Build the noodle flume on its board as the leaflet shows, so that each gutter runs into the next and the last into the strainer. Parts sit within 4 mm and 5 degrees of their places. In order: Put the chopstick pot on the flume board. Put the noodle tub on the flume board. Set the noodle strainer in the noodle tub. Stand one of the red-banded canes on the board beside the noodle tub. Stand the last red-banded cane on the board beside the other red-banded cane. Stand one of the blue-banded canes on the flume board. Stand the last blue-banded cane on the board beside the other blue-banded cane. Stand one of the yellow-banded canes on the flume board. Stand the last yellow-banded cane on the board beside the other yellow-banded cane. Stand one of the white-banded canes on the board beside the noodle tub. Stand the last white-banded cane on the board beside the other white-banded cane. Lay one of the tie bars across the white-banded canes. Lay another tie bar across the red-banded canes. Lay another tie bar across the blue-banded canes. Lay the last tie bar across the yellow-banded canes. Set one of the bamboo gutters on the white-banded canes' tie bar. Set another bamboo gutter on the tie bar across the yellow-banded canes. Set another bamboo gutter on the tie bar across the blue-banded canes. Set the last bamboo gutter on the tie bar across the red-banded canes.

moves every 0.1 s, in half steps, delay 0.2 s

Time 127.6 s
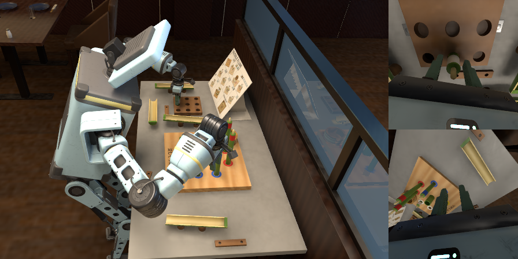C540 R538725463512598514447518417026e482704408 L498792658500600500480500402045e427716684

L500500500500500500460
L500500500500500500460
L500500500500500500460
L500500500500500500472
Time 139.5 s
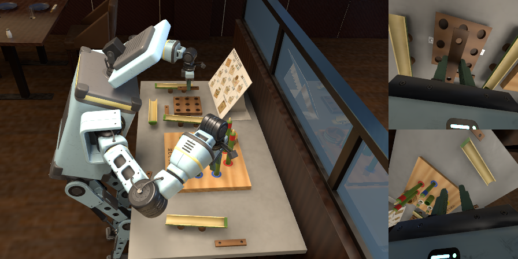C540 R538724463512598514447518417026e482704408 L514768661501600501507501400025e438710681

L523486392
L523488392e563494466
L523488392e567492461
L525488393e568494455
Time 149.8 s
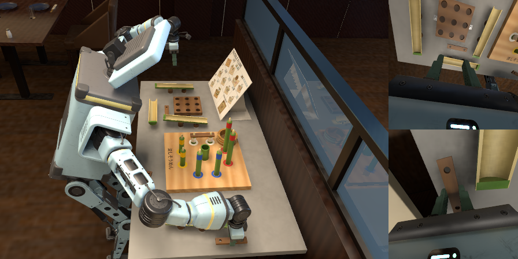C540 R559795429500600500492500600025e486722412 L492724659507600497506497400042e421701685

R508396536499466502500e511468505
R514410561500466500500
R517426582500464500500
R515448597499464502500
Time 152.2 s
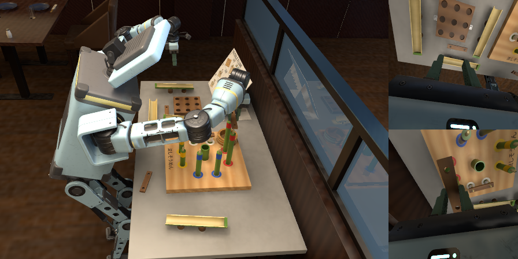C540 R564731545500600500400500496025e520691482 L492725659507600497506497400042e421701685

hold
R500500500500500500500
hold
hold
R500510500
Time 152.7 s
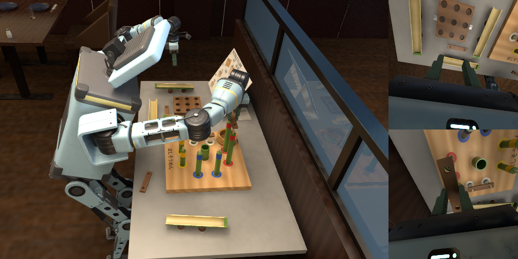C540 R564735548500600500400500491025e520693486 L492724659507600497506497400042e421701685

R498522503502500501500
R498528503
R499530502
R500530500
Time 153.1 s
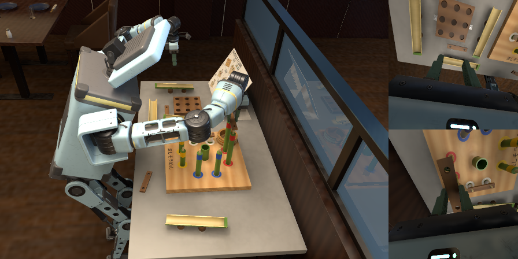C540 R564738548500600501400500492025e520694486 L492724659507600497506496400042e421701685

R500530500
R502526501
R502522501
R500512500
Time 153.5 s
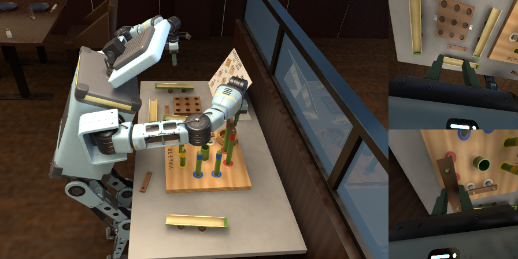C540 R564744548500600501400500492025e521698485 L492724659507600497506496400042e421701685

hold
hold
hold
R500502500500502500517
hold
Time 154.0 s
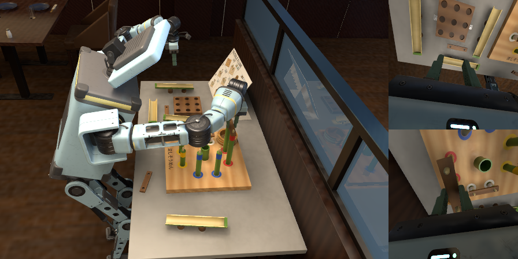C540 R564746548500600501400500491025e521699484 L492724659507600497506496400042e421701685

hold
hold
R500490500
R500474500
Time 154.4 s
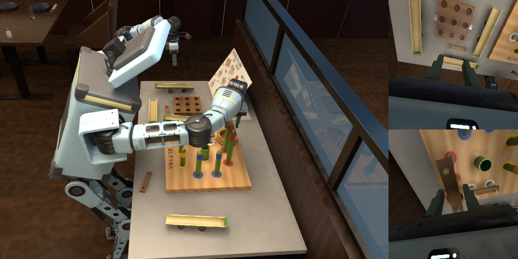C540 R564746548500600501400500492042e521699484 L492724659507600497506496400042e421701685

R496462500
R489458498
R469462493500504500508
R439472485500508500500
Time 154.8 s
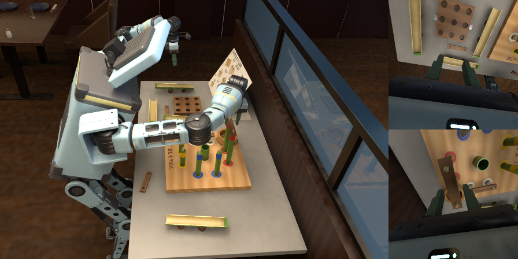C540 R563740548500600501400500492042e520697485 L492724659507600497506496400042e421701685

R415482478500510500500
R403490475499510502500
R400496475499510502500
R405500478497510501500e494492454
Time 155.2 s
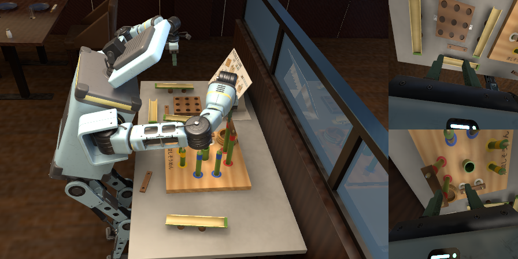C540 R549735545501600501400501498050e520694476 L492724659507600497506496400042e421701685

R422504482499508502500
R446508488499506502500
R471510494
R489506498
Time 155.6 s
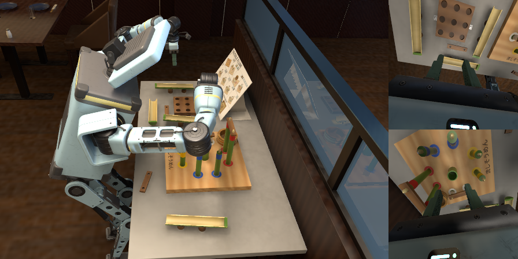C540 R531735540501600500400501504050e519693466 L492724659507600497506496400042e421701685

hold
hold
B497498500
B487492501
B473485502
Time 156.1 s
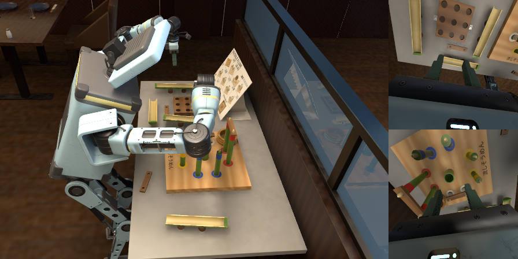C540 R528736540500600500400500505050e519694465 L492724659507600497506496400042e421701685

R493496493501500498500 B461478503
B454474503
B451472504
B454473504
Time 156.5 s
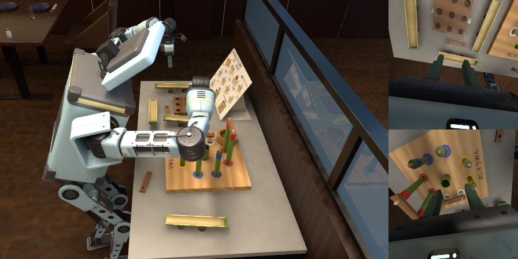C540 R520736533500600500400500505050e511694458 L484725652507600497507496400042e412701677

B462478503
B473485502
B487493501
hold
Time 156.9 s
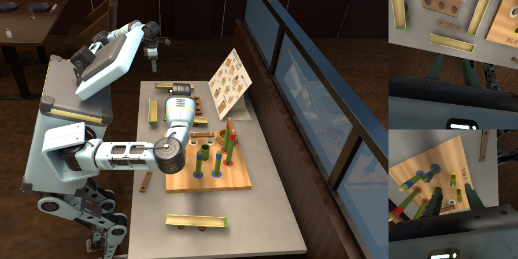C540 R502735518500600500400500504050e495694444 L464724637507600497508497400042e393701662

hold
hold
hold
hold
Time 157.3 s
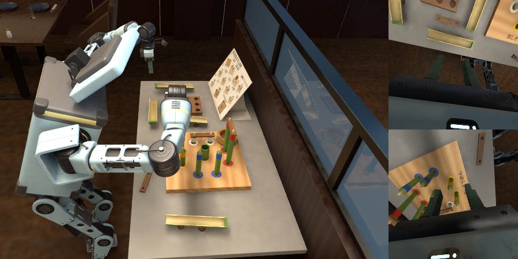C540 R500736517500600500400500503050e492694441 L462725635507600497508496400042e390701660

hold
hold
hold
hold
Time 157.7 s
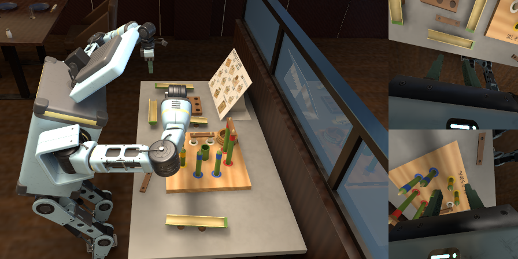C540 R500736517500600500400500503050e492694441 L462724635507600497508497400042e390701660

R488514497
R475534494500502500500
R461558490500504500500
R450574485500506500500
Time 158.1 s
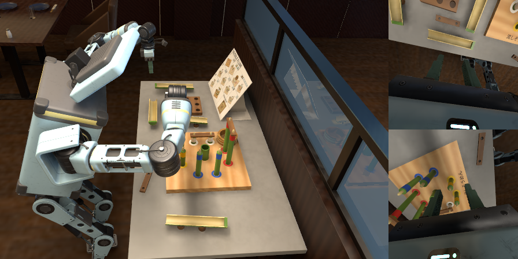C540 R498738516500600500400500504050e492695440 L462724635507600497508496400042e390701660

R441584485500506500500
R437588484500506500500
R437590484500506500500
R438592482500506500500
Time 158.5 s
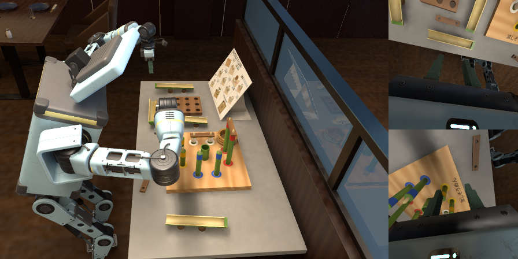C540 R489751514501600500400501507050e492702437 L462724635507600497508496400042e390701660

R438594482502506501500e496546495
R440594484502506501500e495550497
R445588487500506500500
R453580489500506500500
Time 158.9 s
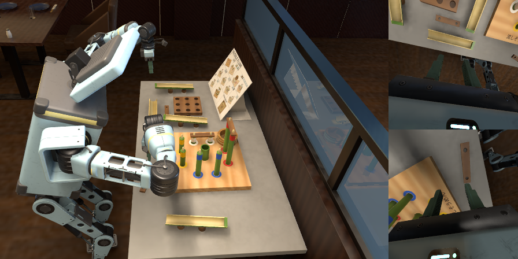C540 R475771510501600500401501512050e492712435 L462724635507600497508496400042e390701660

R466562490
R480542495500502500500
R491520499
hold
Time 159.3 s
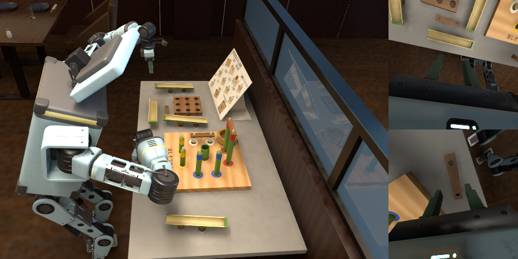C540 R465788508500600500401500516050e491723436 L462724635507600497508496400042e390701660

R500500500
hold
R501502498
R501512498500502500500
R503522499
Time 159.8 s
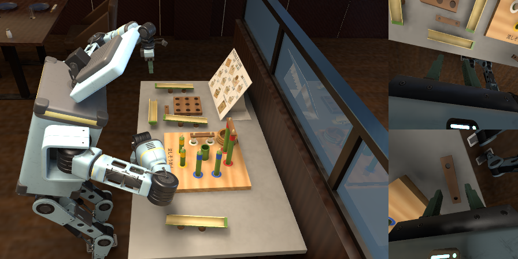C540 R464791507500600500401500516050e490725436 L462724635507600497508497400042e390701660

R503534499502502501500
R503540499
R501536498
R500526500
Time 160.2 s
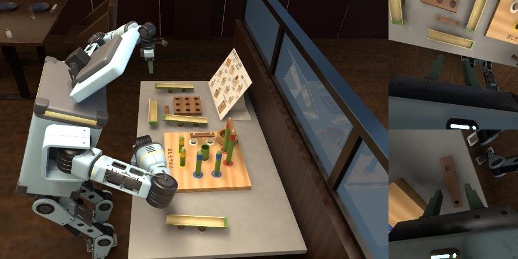C540 R464796507500600501402500518050e489728435 L462724635507600497508496400042e390701660

R500512500
hold
R500500500
R500500500500500500460
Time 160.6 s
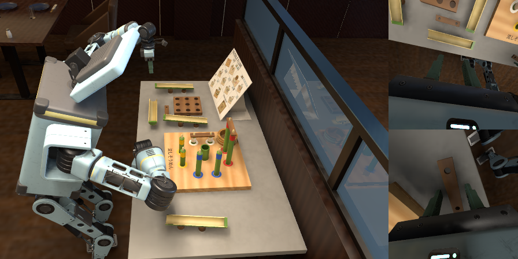C540 R464801507500600501402500518050e488731435 L462724635507600497508496400042e390701660

R500500500499500502460
R500500500499500502460
R502500501500500500467
R500500500
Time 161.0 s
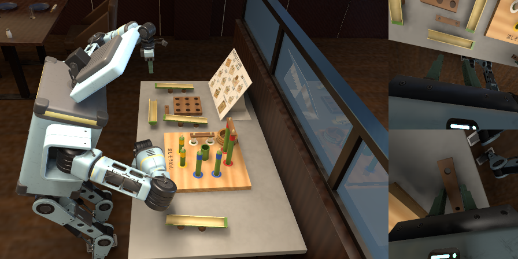C540 R464801507499600500402499518026e488731435 L462724635507600497508497400042e390701660

hold
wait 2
R500482500e505484503
R502464501500502500500
R511454505500510500500
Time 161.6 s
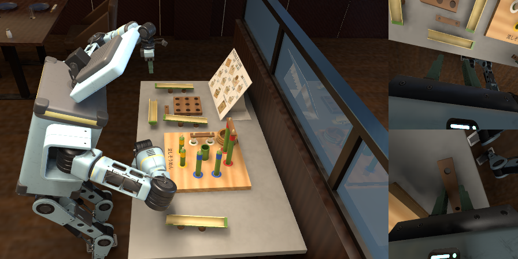C540 R464801507499600500402499518025e488731435 L462724635507600497508496400042e390701660

R523450505500518500500
R542440508500528500500
R559430511500534500500
R567426514500538500500
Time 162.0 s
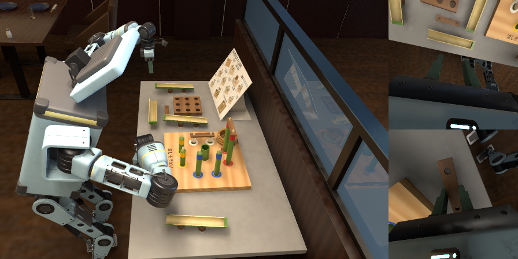C540 R468790508500600501404500527025e490724434 L462724635507600497508496400042e390701660

R567426514500540500500
R567426514500540500500e507454504
R567426514500538500500
R567426514500538500500
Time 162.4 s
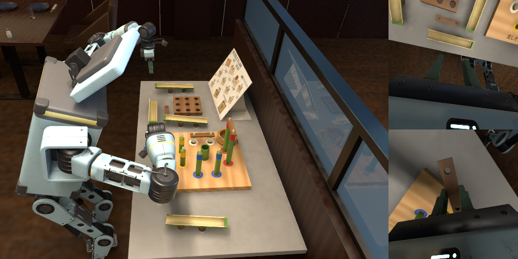C540 R482775511500600501415499553025e492715434 L462724635507600497508497400042e390701660

R567426514500540500500
R570426513501540498500
R571430511501538498500
R574436511498538499500
